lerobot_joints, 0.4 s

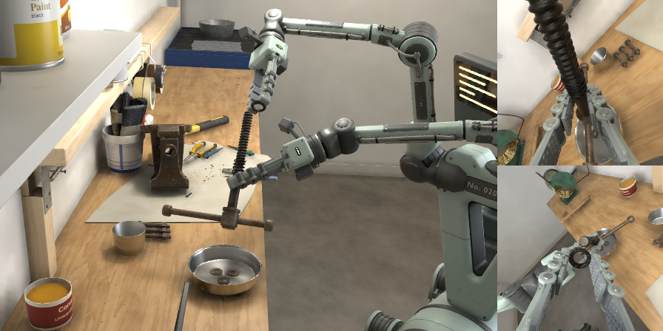R joints 160 -4 118 84 77 95 -42, 550 -383 321, 68 50 -53, 2 -74 -67, 32. L joints 133 -16 -119 67 -99 31 -145, 669 -320 181, 76 -51 -40, -64 -50 -59, 18. Torso joints 253. Camera 1445 455 678, -67 -64 -39, -71 71 5
{"right_j1.pos": 159.6, "right_j2.pos": -3.5, "right_j3.pos": 117.8, "right_j4.pos": 84.0, "right_j5.pos": 77.3, "right_j6.pos": 95.4, "right_j7.pos": -42.0, "right_grip.pos": 28, "left_j1.pos": 133.4, "left_j2.pos": -15.6, "left_j3.pos": -118.9, "left_j4.pos": 66.7, "left_j5.pos": -98.6, "left_j6.pos": 31.0, "left_j7.pos": -145.5, "left_grip.pos": 16, "t1.pos": 253.5}

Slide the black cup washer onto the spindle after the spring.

{"right_j1.pos": 156.7, "right_j2.pos": -2.9, "right_j3.pos": 119.1, "right_j4.pos": 80.7, "right_j5.pos": 79.4, "right_j6.pos": 93.7, "right_j7.pos": -40.0, "right_grip.pos": 23, "left_j1.pos": 134.0, "left_j2.pos": -15.4, "left_j3.pos": -119.0, "left_j4.pos": 67.4, "left_j5.pos": -99.6, "left_j6.pos": 30.9, "left_j7.pos": -144.3, "left_grip.pos": 0, "t1.pos": 253.8}
